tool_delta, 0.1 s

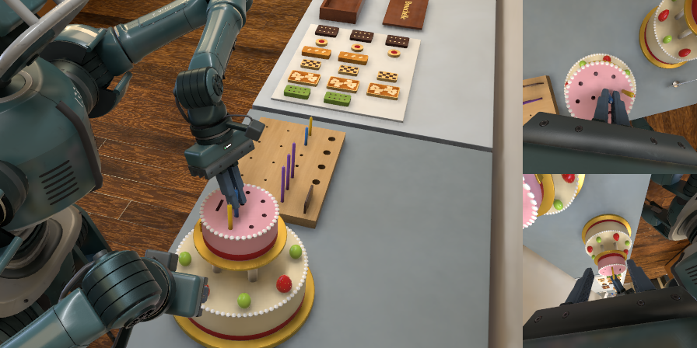R -112 630 486, 12 79 60, -98 0 20, 60. L -42 699 735, 27 93 -25, -67 -1 -74, 7. Base. Camera 1822, 0 66 75, 100 0 0

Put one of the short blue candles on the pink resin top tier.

R500500500500500500500 L499500504500500500497 B500500500
